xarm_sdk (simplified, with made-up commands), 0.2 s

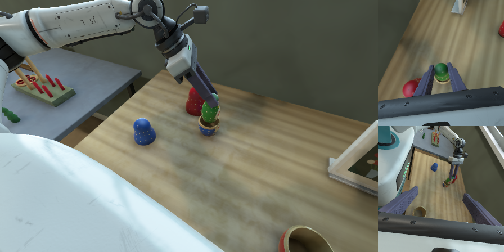R 270 -146 410, 25 74 -62, 94 -4 34, 128. L 490 193 146, 29 -49 -82, -86 -50 0, 37. Base. Head 33 48. Camera 136 43 447, 56 36 -75, 55 -84 0
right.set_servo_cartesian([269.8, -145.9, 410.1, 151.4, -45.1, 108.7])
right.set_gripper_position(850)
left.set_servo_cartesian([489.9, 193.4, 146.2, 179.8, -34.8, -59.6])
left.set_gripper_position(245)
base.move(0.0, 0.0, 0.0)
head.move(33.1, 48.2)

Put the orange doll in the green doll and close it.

right.set_servo_cartesian([269.8, -146.0, 410.1, 151.4, -45.1, 108.7])
left.set_servo_cartesian([489.9, 193.4, 134.2, 179.8, -34.8, -59.6])
left.set_gripper_position(164)
head.move(32.9, 48.2)
